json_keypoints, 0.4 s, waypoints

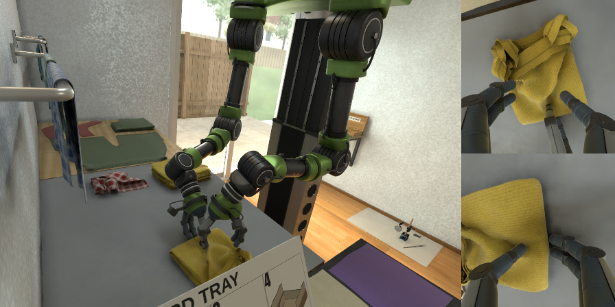R 424 93 846, -3 23 -97, 10 -97 -23, 36, tips 0 -27 145, 12 26 146, -12 26 147. L 410 198 907, 0 0 -100, 95 -31 0, 69, tips 0 44 145, 12 -42 147, -12 -42 146. Base. Camera 752 614 1382, -59 -73 -36, -80 59 12
{"right": {"points": [426.7, 65.6, 962.4, 420.9, 120.3, 852.2, 426.5, 66.3, 839.2], "thumb": [0.0, -27.1, 145.2], "index": [11.5, 25.9, 146.3], "middle": [-11.5, 25.8, 146.5]}, "left": {"points": [409.9, 197.3, 1027.3, 451.9, 184.1, 907.1, 367.2, 211.4, 907.4], "thumb": [0.0, 43.6, 145.5], "index": [11.5, -42.4, 146.5], "middle": [-11.5, -42.5, 146.4]}, "base": [0.0, 0.0, 0.000]}

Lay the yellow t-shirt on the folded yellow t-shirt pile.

{"right": {"points": [426.8, 65.6, 958.4, 420.9, 120.5, 848.2, 426.5, 66.2, 835.2], "thumb": [0.0, -27.4, 145.2], "index": [11.5, 25.8, 146.3], "middle": [-11.5, 25.0, 146.5]}, "left": {"points": [409.8, 197.2, 1027.3, 452.1, 184.0, 907.1, 367.0, 211.5, 907.4], "thumb": [0.0, 43.9, 145.5], "index": [11.5, -43.4, 146.5], "middle": [-11.5, -42.9, 146.4]}, "base": [-0.4, 0.1, 0.000]}
